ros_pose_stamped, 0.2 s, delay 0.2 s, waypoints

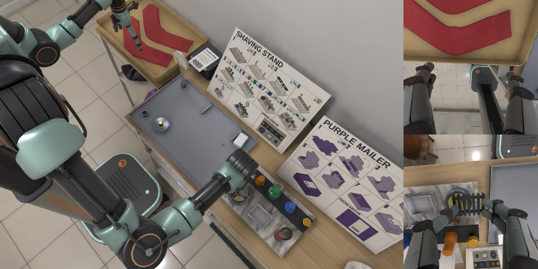R 363 -498 99, 0 2 -100, 1 100 2, 42, tips 0 -31 145, 12 28 147, -12 28 147. L 491 230 150, 0 0 -100, 0 -100 0, 126, tips 0 75 145, 12 -74 147, -12 -74 147. Base. Camera 131 -599 1032, 28 30 -91, 73 -69 0
right_pose: {position: {x: 0.3634, y: -0.4978, z: 0.0985}, orientation: {x: 0.007, y: 1.000, z: 0.010, w: 0.002}}
right_gripper: {position: 0.0417}
right_thumb: {thumb_x: 0.0000, thumb_y: -0.0308, thumb_z: 0.1455}
right_index: {index_x: 0.0115, index_y: 0.0280, index_z: 0.1469}
right_middle: {middle_x: -0.0115, middle_y: 0.0280, middle_z: 0.1471}
left_pose: {position: {x: 0.4905, y: 0.2301, z: 0.1505}, orientation: {x: -1.000, y: 0.000, z: 0.001, w: 0.000}}
left_gripper: {position: 0.1261}
left_thumb: {thumb_x: 0.0000, thumb_y: 0.0751, thumb_z: 0.1455}
left_index: {index_x: 0.0115, index_y: -0.0741, index_z: 0.1465}
left_middle: {middle_x: -0.0115, middle_y: -0.0741, middle_z: 0.1465}
base: {forward: 0.0000, left: 0.0000, turn_left: 0.000}

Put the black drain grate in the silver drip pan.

right_pose: {position: {x: 0.3675, y: -0.6100, z: 0.0952}, orientation: {x: 0.036, y: 0.999, z: 0.009, w: -0.001}}
right_gripper: {position: 0.0275}
right_thumb: {thumb_x: 0.0000, thumb_y: -0.0026, thumb_z: 0.1347}
right_index: {index_x: 0.0115, index_y: 0.0052, index_z: 0.1391}
right_middle: {middle_x: -0.0115, middle_y: 0.0054, middle_z: 0.1393}
left_pose: {position: {x: 0.4912, y: 0.2312, z: 0.1498}, orientation: {x: -1.000, y: 0.000, z: 0.001, w: 0.000}}
base: {forward: -0.0004, left: -0.0004, turn_left: 0.000}
